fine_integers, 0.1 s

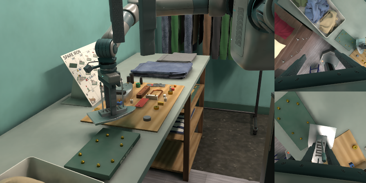R 606 -8 100, 0 -1 -100, 54 -84 1, 43. L 444 481 469, 0 0 -100, 50 -86 0, 128. Base. Camera 376 1002 565, 11 -93 -35, -99 -10 -4
60595,-813,9978,30083,8809,12,4278,44413,48070,46936,30315,8178,-24,12800,0,0,0

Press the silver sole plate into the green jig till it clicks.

60523,6659,9162,27773,14723,61,3057,44375,48027,46992,30311,8170,-17,12800,-19,-20,2
